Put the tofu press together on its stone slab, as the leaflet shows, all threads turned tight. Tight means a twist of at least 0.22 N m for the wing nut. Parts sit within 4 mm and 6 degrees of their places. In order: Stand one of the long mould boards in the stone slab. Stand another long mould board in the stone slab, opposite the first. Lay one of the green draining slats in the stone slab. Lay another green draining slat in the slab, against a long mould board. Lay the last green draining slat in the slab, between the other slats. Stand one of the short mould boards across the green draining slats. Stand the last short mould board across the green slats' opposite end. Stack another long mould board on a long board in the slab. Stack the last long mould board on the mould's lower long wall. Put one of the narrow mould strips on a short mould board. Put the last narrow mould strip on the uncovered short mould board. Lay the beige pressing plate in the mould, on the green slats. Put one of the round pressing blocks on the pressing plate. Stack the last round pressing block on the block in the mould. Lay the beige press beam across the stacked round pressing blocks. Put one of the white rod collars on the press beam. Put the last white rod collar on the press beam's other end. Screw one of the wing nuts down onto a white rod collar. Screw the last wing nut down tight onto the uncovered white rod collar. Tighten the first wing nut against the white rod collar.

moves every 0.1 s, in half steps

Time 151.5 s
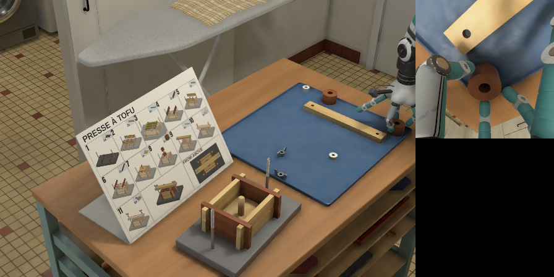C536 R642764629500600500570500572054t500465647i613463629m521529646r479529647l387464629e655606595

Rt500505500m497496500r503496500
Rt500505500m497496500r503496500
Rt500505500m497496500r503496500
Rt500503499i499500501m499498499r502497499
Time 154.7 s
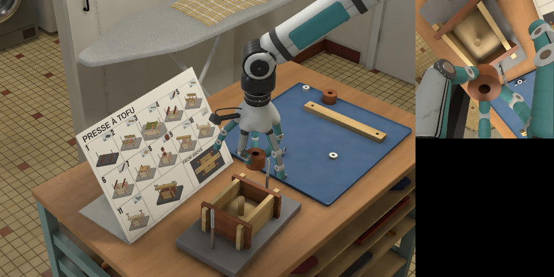C536 R524721531501600501562499579039t500473646i590471645m516523646r483523646l411471645e610604530

R461566467
R486572488
R500560498
R504542500
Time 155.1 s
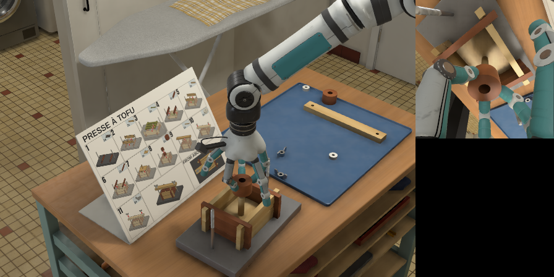C536 R518734526501600500561499579039t500473646i590471645m516523646r483523646l411471645e602615528

R504522500
Rt500516493i499500500r511488493
hold
hold
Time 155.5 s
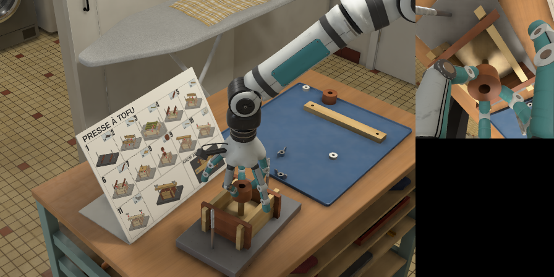C536 R518739526501600500561499579039t500473646i589471645m516523646r483523646l411471645e601616528

hold
Rt500515493m491488493r511489493
R504496502m491489494
Rt500514494r510490494
R504496502
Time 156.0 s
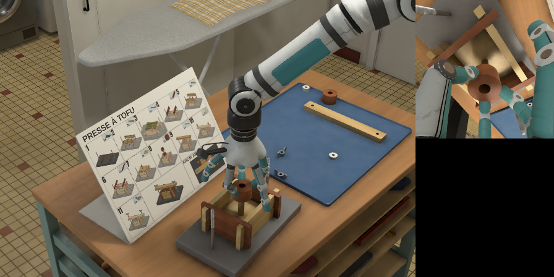C536 R518738527500600500561499579039t500473646i589471645m517523646r483523646l411471645e601616528

R504498502
Rt500513494m491490494r509490494
hold
R502500500m492491495r509491495
R500502500t500512494
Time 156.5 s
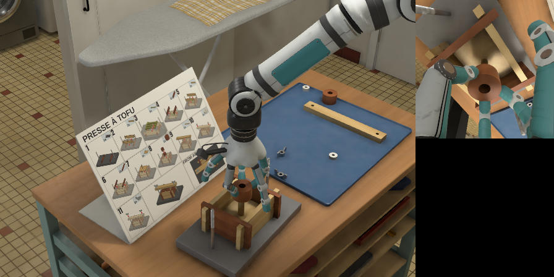C536 R518739527501600500561499579040t500473646i589471645m517523646r483523646l411471645e601616528

R500504500
R502508502
R504510502
R504508500t500514494m491489494r510489494
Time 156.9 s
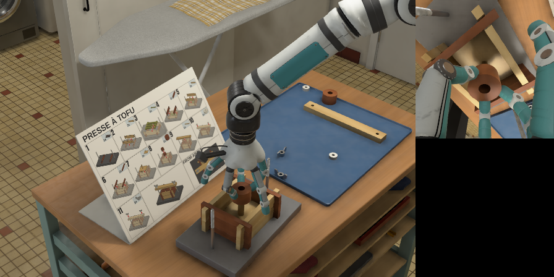C536 R518741527501600500561499579040t500473646i589471645m517523646r483523646l411471645e600618528

R502508500
R502508500
R504508500
R504508500
